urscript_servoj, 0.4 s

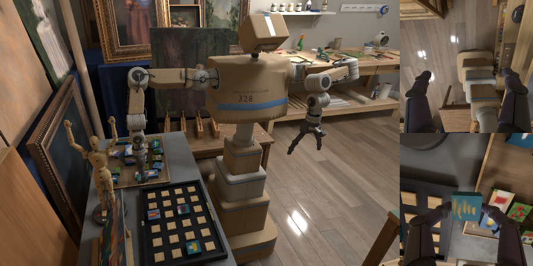R joints 21 99 -66 98 -43 2 -96, 170 -609 820, 1 -1 -100, -99 -15 0, 46, tips 0 -31 146, 0 31 146. L joints 110 7 -101 88 -82 20 -100, 396 104 1023, 0 0 -100, 0 -100 0, 126, tips 0 75 146, 0 -74 147. Torso joints 534. Base. Camera 1184 -592 1648, -83 23 -50, 25 97 2
servoj([0.3584, 1.7264, -1.1487, 1.7026, -0.7532, 0.0436, -1.6782]) # right
rq_move(163) # right
set_thumb([0.000, -0.031, 0.146]) # right
set_index([0.000, 0.031, 0.146]) # right
servoj([1.9275, 0.1280, -1.7614, 1.5346, -1.4380, 0.3438, -1.7448]) # left
rq_move(0) # left
set_thumb([0.000, 0.075, 0.146]) # left
set_index([0.000, -0.074, 0.147]) # left
set_torso([0.534])
set_base([0.000, 0.000, 0.0000])

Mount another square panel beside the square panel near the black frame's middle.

servoj([0.6194, 1.4225, -0.9834, 1.6105, -1.1974, -0.1438, -1.0226]) # right
rq_move(193) # right
set_thumb([0.000, -0.022, 0.144]) # right
set_index([0.000, 0.018, 0.144]) # right
servoj([1.9280, 0.1288, -1.7605, 1.5359, -1.4383, 0.3443, -1.7441]) # left
set_base([0.000, 0.000, 0.0002])
